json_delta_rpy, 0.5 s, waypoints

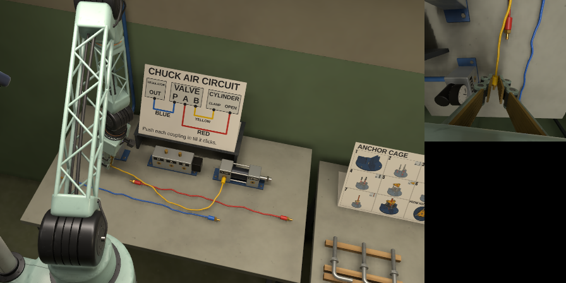R 588 182 62, 5 26 -96, -99 17 -1, 15. Base. Camera -427 -402 1563, 63 9 -77, 21 -98 5

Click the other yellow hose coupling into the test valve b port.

{"arm": {"position": {"x": -15.1, "y": -66.8, "z": 47.5}, "rotation": {"roll": -0.3, "pitch": 0.4, "yaw": -20.3}, "grip": 0.00}}
